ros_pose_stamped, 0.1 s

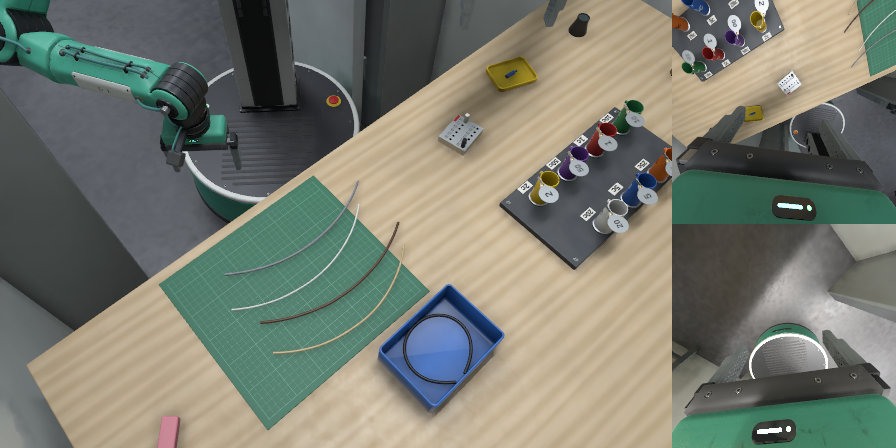R 498 -56 768, 0 0 -100, 0 -100 0, 110. L 517 446 1120, 0 0 -100, 0 -100 0, 110. Camera 1139 184 1668, -48 1 -88, 4 100 -1
right_pose: {position: {x: 0.4976, y: -0.0562, z: 0.7685}, orientation: {x: 1.000, y: -0.001, z: -0.001, w: 0.001}}
right_gripper: {position: 0.1100}
left_pose: {position: {x: 0.5172, y: 0.4459, z: 1.1200}, orientation: {x: 1.000, y: 0.000, z: -0.001, w: 0.001}}
left_gripper: {position: 0.1100}

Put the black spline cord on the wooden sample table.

right_pose: {position: {x: 0.4971, y: -0.0565, z: 0.7487}, orientation: {x: 1.000, y: 0.000, z: 0.000, w: 0.000}}
left_pose: {position: {x: 0.5174, y: 0.4460, z: 1.1187}, orientation: {x: 1.000, y: 0.000, z: 0.000, w: 0.000}}
